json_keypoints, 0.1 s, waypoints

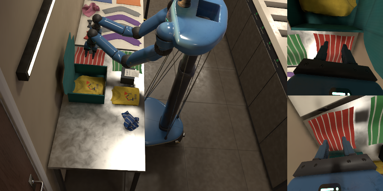R 650 -133 165, 11 2 -99, -99 -12 -11, 45. L 624 43 165, 12 1 -99, 99 12 12, 45. Base. Camera 53 1448 1653, 4 -62 -79, -96 -23 13
{"right": {"points": [637.1, -135.2, 283.8, 682.0, -129.4, 168.0, 618.3, -137.4, 161.0]}, "left": {"points": [609.7, 41.8, 284.5, 655.6, 47.4, 169.2, 591.9, 39.5, 161.5]}, "base": [0.0, 0.0, 0.000]}

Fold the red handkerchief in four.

{"right": {"points": [670.1, -173.4, 299.1, 712.7, -164.6, 182.7, 649.8, -177.8, 176.5]}, "left": {"points": [625.8, 27.7, 298.9, 668.8, 36.8, 182.7, 605.9, 23.6, 176.3]}, "base": [-0.4, 0.3, 0.000]}
